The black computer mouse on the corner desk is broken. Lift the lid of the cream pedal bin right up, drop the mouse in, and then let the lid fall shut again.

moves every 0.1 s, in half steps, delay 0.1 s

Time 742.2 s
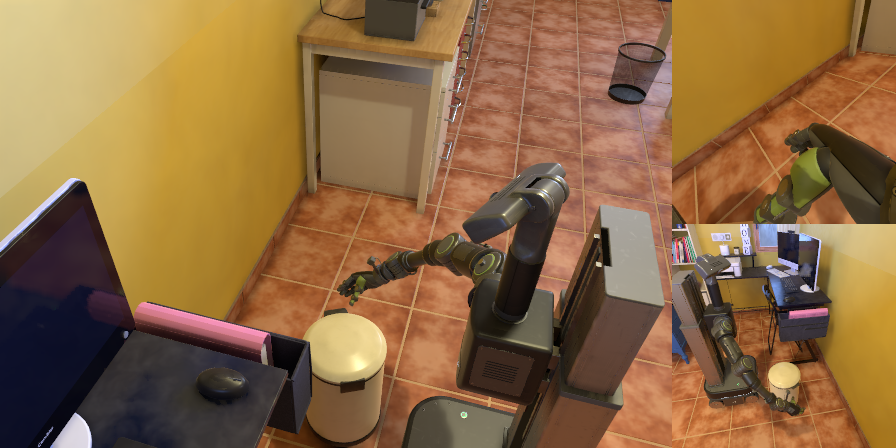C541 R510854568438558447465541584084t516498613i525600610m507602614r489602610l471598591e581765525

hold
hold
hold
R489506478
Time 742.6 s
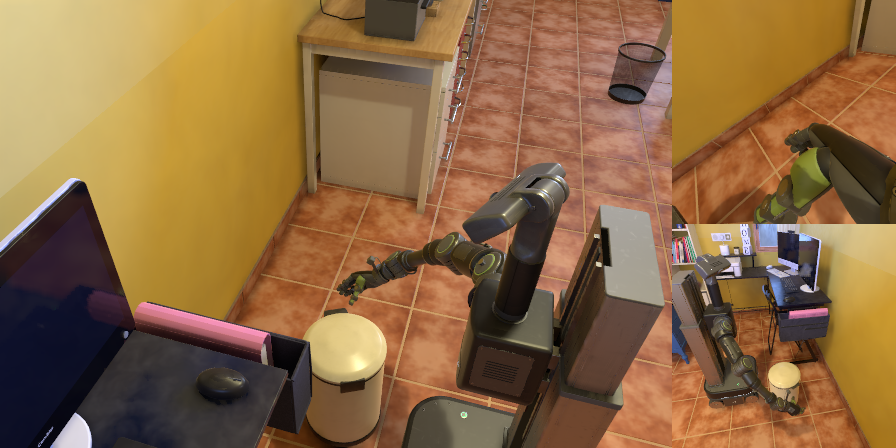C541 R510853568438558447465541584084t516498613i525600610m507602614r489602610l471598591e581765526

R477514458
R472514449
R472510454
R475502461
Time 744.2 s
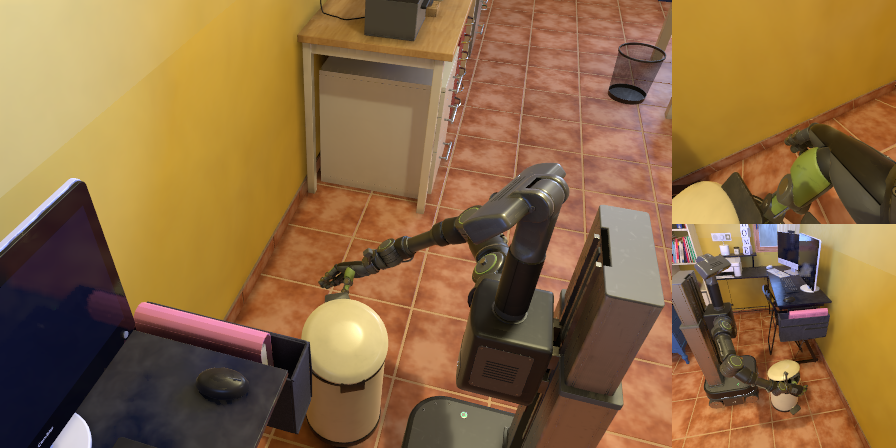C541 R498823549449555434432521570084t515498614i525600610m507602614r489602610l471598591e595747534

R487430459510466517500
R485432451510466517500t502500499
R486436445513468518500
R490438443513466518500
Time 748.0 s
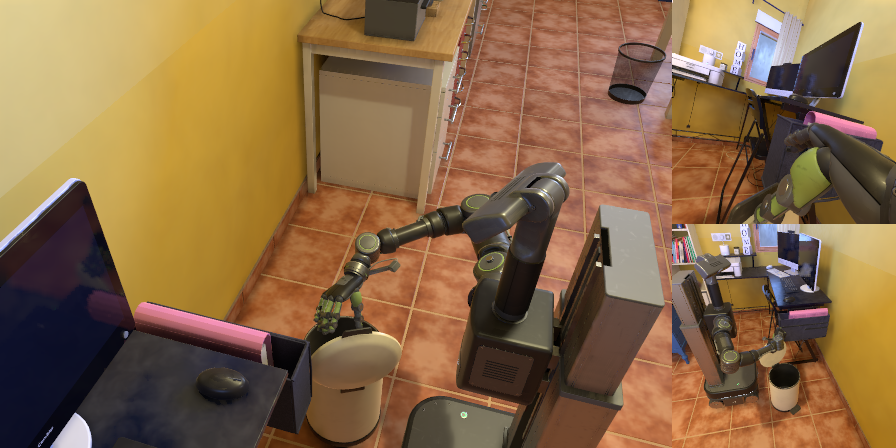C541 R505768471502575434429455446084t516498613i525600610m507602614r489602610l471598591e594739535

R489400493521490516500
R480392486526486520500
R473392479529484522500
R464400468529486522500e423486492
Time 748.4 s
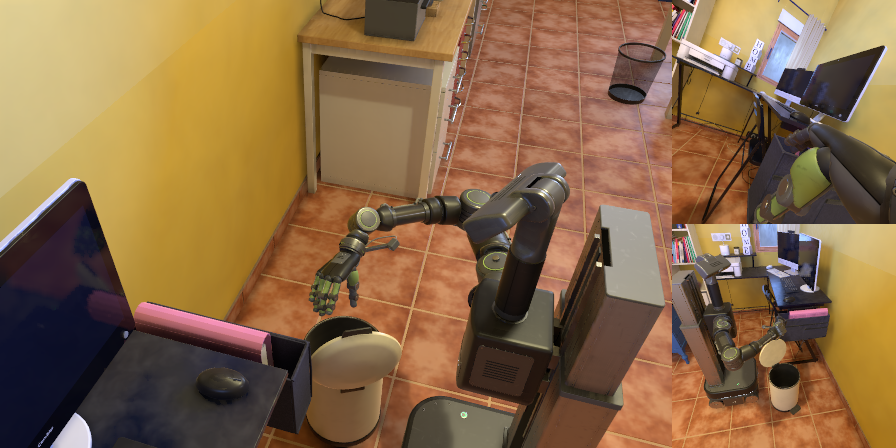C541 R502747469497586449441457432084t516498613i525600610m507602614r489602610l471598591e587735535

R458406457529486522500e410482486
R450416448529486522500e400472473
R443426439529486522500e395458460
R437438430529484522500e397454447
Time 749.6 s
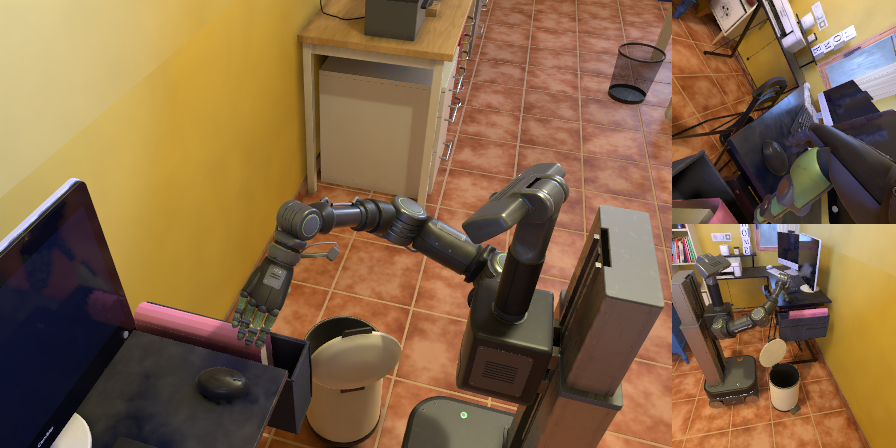C541 R462720428462593502481494402084t516498613i525600610m507602614r489602610l471598591e537711493

R460506456
R478504478
hold
hold
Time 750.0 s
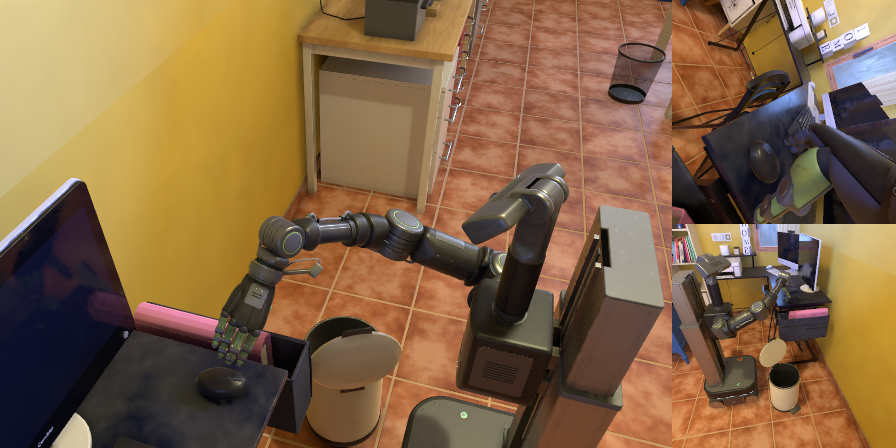C541 R456721422460592503483496402084t516498613i525600610m507602614r489602610l471598591e535710484

R501498502501500502500
R500500500
R497504490t500503500i500499500m500498500r500497501l501498501
R491512473t500506501i500497501
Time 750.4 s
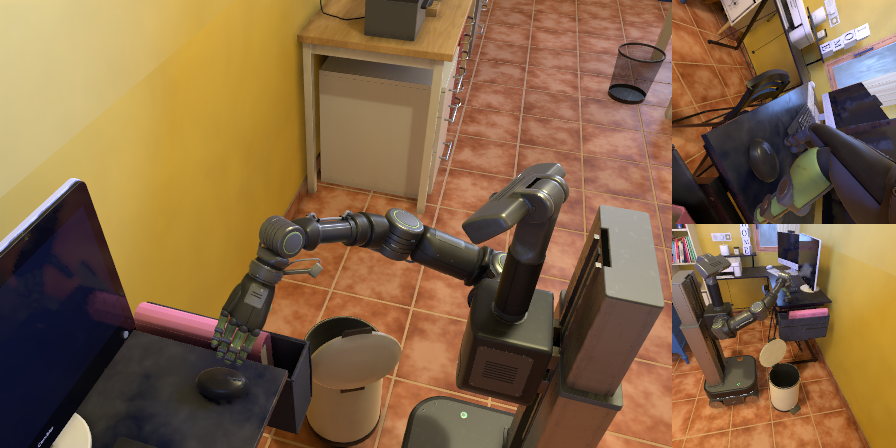C541 R456721422459591503483496402084t516499613i525600610m507602614r489601610l471597591e535710483

R484522458501500502500t500501500i500499501m500498500r500499500l500499501
R478532451t500503500r500499500l500499501
R473540455499502503500t500511501i500496502m500497501
R473544467t500501500i500498500m500499500
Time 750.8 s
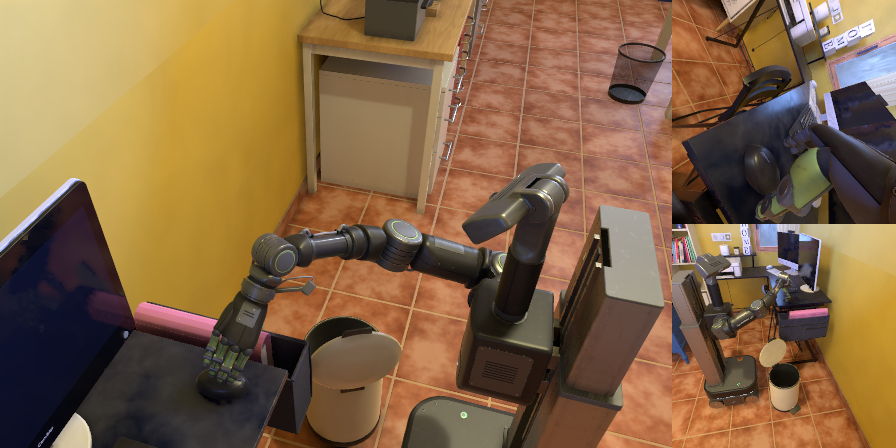C541 R451728412459591504483496402077t516505614i525597611m506599615r489599611l471595592e533712474

R477540486499500503500t500507500i500495501m500497500
R481536495t500495499i500502500m500500499
R484532500t500500499i500502500m500496500r500494501l500498501
R487530501t500500499i500501500m500495500r500493501
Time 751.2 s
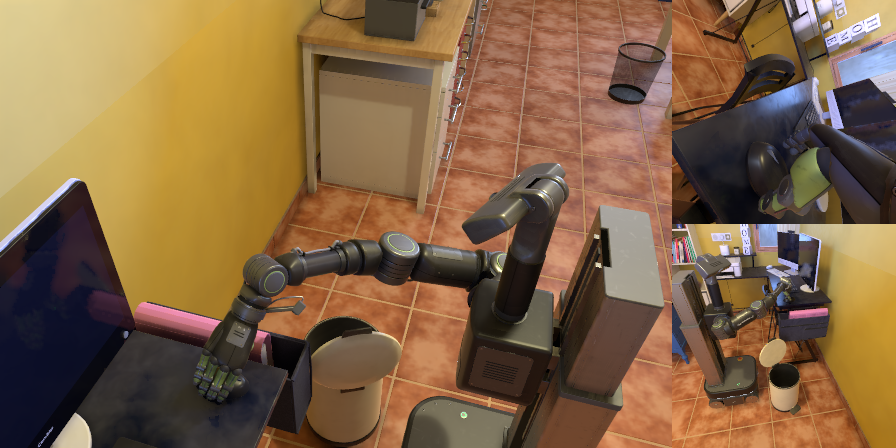C541 R447736411458591503483496402075t516506614i525596611m506597614r489597611l471595593e532715470

R491520501t500503500i500498501m500495500r500494500
R497510499t500504500i500496501m500495500r500496500l500498501
Rt500504500i500496501m500495500r500496500
Rt500504500m500495500r500496500
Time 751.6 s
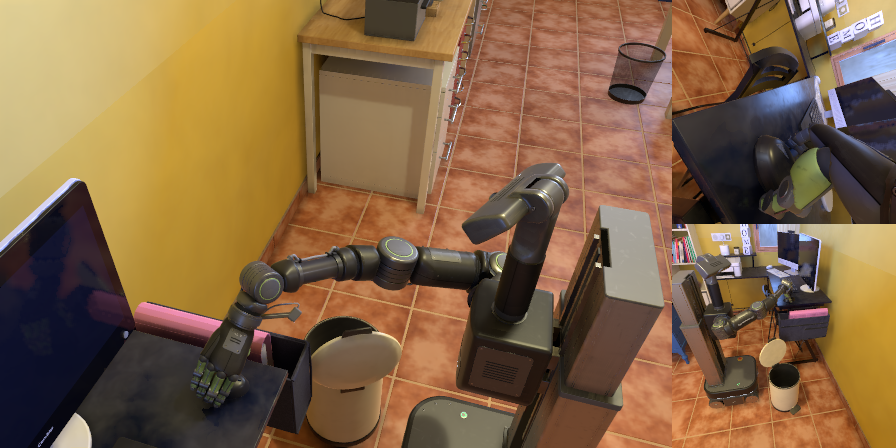C541 R445739411458591503483496402066t516510613i525593612m506590614r489590611l471592594e532717469

Rt500504500i500498501m500495500r500496500l500498501
Rt500504500i500497501m500495500r500496500
Ri500496501m500495500r500496500l501498501
Rt500504500i500495501m500499500r500496500l501497501
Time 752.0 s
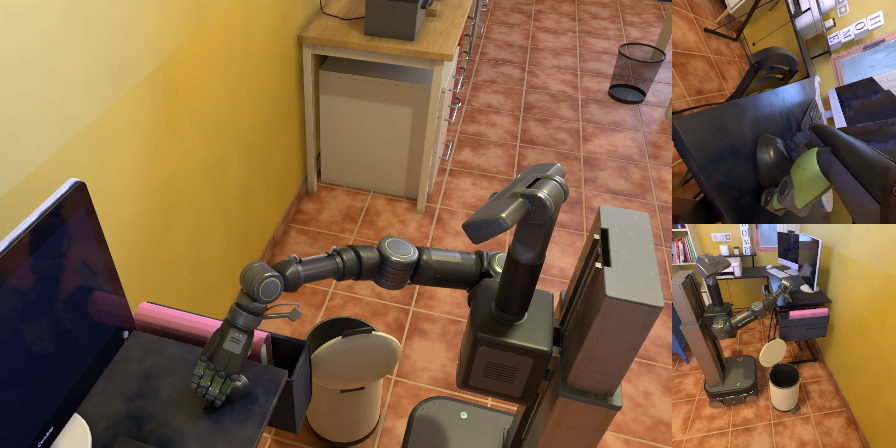C541 R445739411458591503483496402058t516513613i525589613m506585614r489585611l471590595e532717469

Rt500499500r500496500l501496501
Ri500499500m500501500r500496500l500497501
Rt501509499i500497500m500497500r500499500l500494502
Rt501519498i500494501m500495500
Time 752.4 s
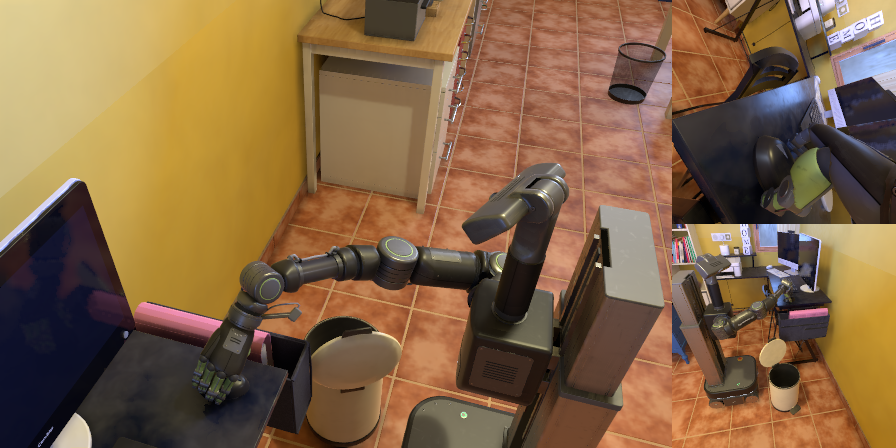C541 R445739411458591503483496402057t516512613i525586613m506585614r489580611l472585596e532717469

Rt502525496i500492501m500494500
Rt502523496
Rt503523496i499488501m500492499r500498500l500498501
Rm500491499
Rr500498500
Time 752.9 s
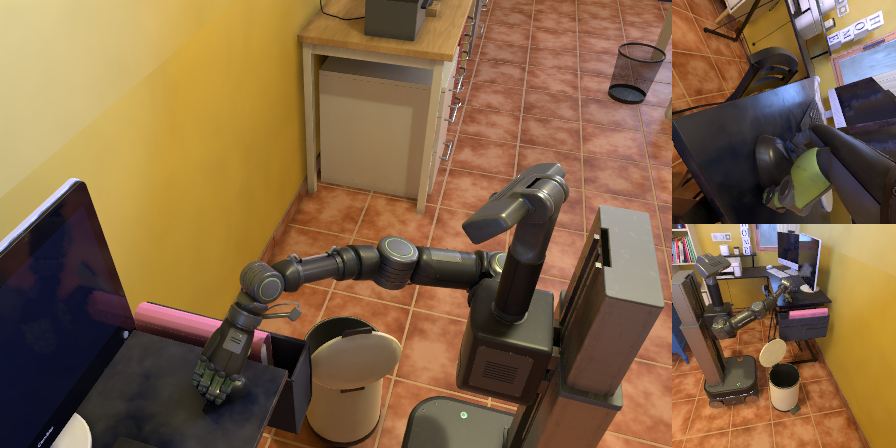C541 R445739411458591503483496402054t515515613i525586613m506584615r489580611l472581598e532717469

Rt503523495l500499500
hold
R502496499
R507480500
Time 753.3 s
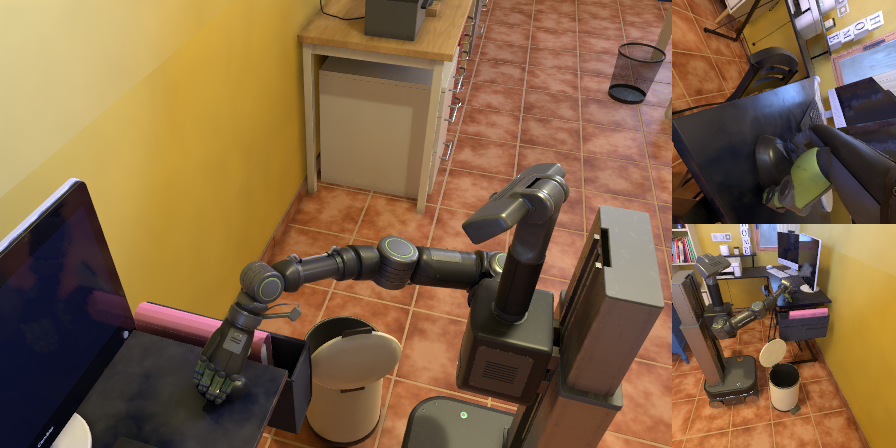C541 R445739411458591503483496402053t516516613i525586613m506584615r489579611l472577599e532717469

R515460502e502490508
R525446511
R526444517
R525452522
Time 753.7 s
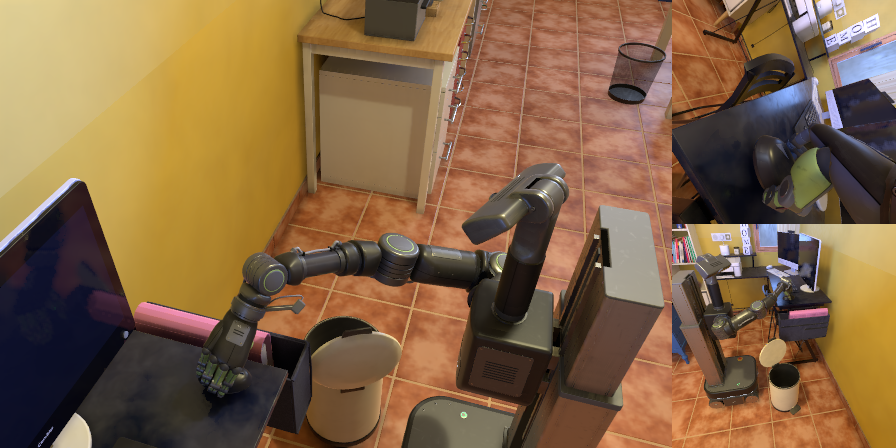C541 R449731412458591503483496402053t516516613i525586613m506584615r489579611l472577599e532713473

R521466520
R513482513
hold
hold
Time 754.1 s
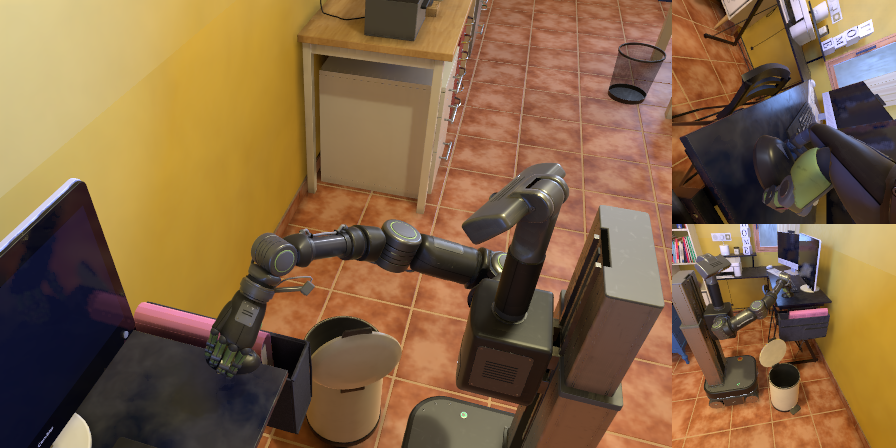C541 R452725416458591503483496402053t516516613i525586613m506584615r489579611l472577599e533711477

hold
R514490520
R528482544502498499500
R543480572503496498500
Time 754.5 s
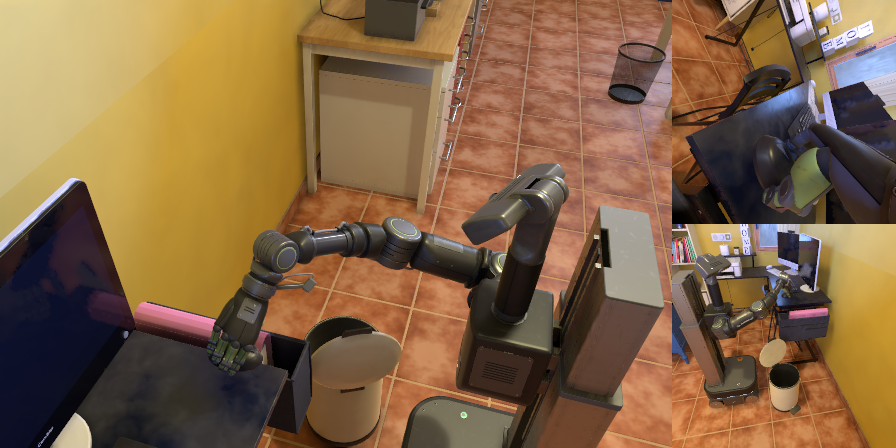C541 R454724420458591504483496402053t516516613i525586613m506584615r489579611l472577598e534711483

R551484586504496495500e522506587
R555490596504496495500t504523496e529514592
R557500599504496495500e538516591
R558512598504496495500e542522587
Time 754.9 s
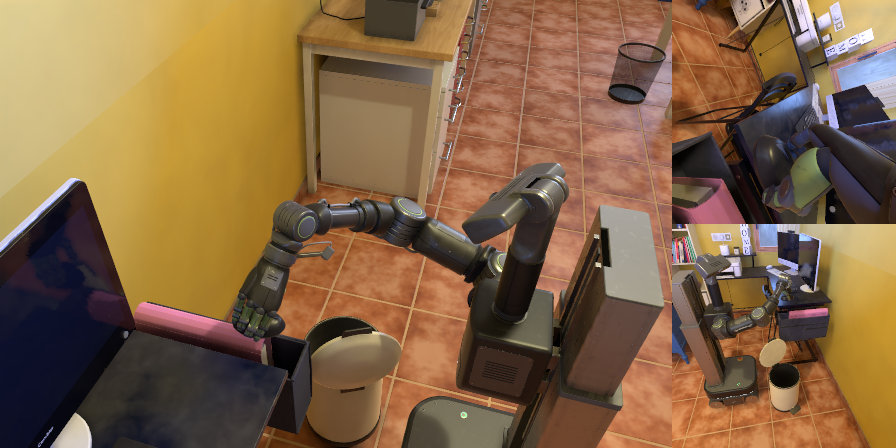C541 R465722439460591505486499401053t517515613i525586613m506584615r489579611l472578598e540713502

R557522596504496495500
R555532596504496495500
R555540593504494495500
R552548588503494493500
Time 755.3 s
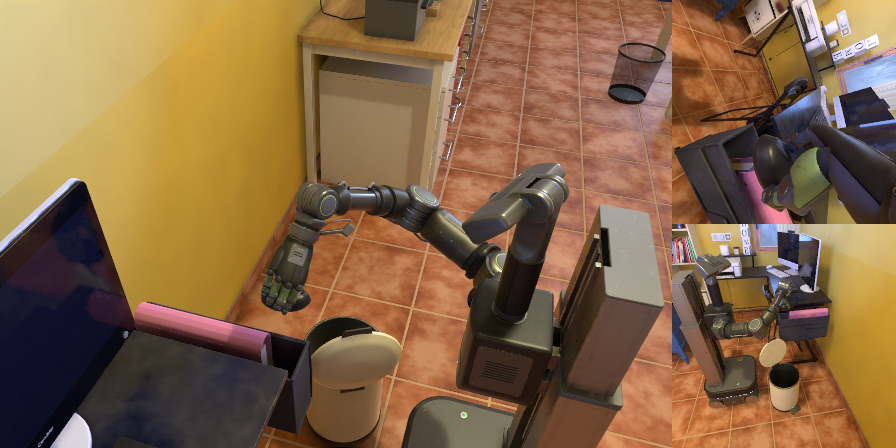C541 R477729460462592506489502401053t517515614i525586613m506584615r489579611l472578598e552719519

R550556584503496493500e557540552
R546564582504496495500
R544570578504496495500
R544576574504496495500
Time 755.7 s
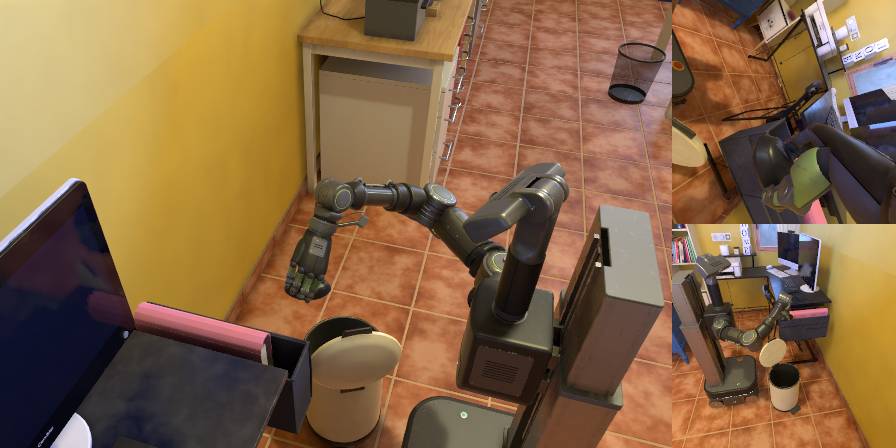C541 R487742477464593507492504400053t517515614i525586613m506584615r489579611l472578598e565727529

R541580569506496494500
R538586564506494494500
R533588559504494495500
R533594555504496495500
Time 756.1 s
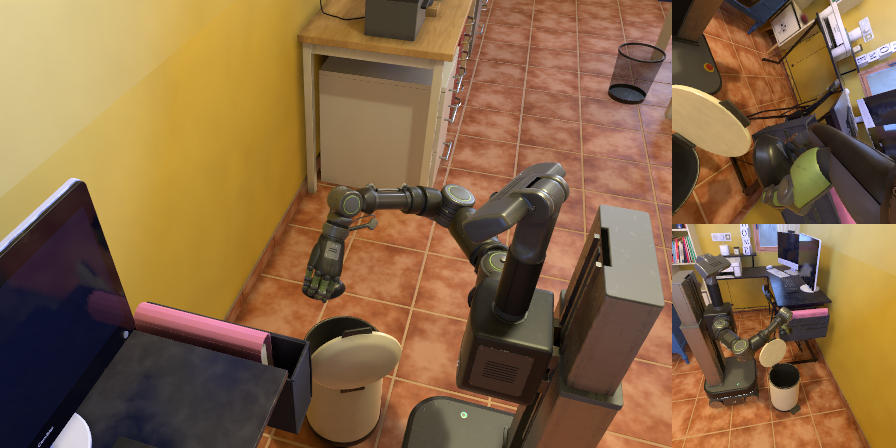C541 R495760491467594509496508400053t517515614i525586613m506584615r489579611l472578598e578732534

R530594550504496495500t501523495e541524506
R528600546504496495500e535522505
R524602544504496495500e527518503
R520602537504496495500e519518500
